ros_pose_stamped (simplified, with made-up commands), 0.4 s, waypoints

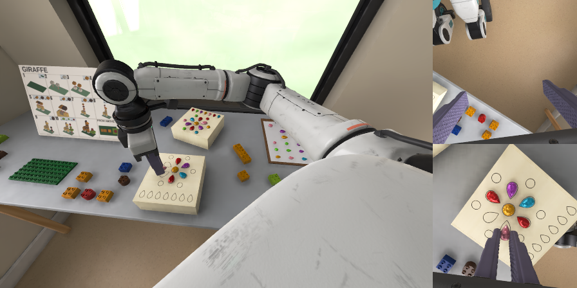R 441 -63 102, 0 0 -100, -98 21 0, 16. L 344 290 299, 0 0 -100, 0 100 0, 128. Base. Head -37 46. Camera 134 -49 467, 55 -42 -72, -61 -80 0
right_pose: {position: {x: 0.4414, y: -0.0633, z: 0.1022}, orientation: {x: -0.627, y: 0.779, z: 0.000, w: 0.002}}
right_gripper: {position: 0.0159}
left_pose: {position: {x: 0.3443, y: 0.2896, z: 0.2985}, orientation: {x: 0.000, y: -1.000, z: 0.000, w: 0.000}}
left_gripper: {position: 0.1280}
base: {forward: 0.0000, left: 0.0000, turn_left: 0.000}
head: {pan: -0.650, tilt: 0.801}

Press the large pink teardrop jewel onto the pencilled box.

right_pose: {position: {x: 0.4414, y: -0.0633, z: 0.0822}, orientation: {x: -0.623, y: 0.782, z: 0.000, w: 0.002}}
right_gripper: {position: 0.0000}
left_pose: {position: {x: 0.3451, y: 0.2889, z: 0.2980}, orientation: {x: 0.000, y: -1.000, z: 0.000, w: 0.000}}
head: {pan: -0.649, tilt: 0.801}
